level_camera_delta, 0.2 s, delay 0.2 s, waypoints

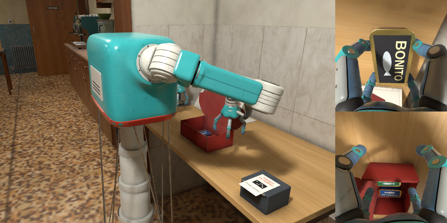R 273 481 1096, -1 99 10, -96 -4 27, 106, tips 0 -60 123, 60 0 123, 0 60 123, -60 0 123. L 70 539 1679, 0 100 -1, -98 0 18, 80, tips 0 49 123, 44 0 123, 0 -44 123, -48 0 123. Base. Camera 607, 0 34 94, 100 1 0

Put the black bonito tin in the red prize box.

R500499501500501500501t500500500i500500500m500501500r500500500 L452466435500499500485t500483498i475500494m500525494r528500495 B500500500
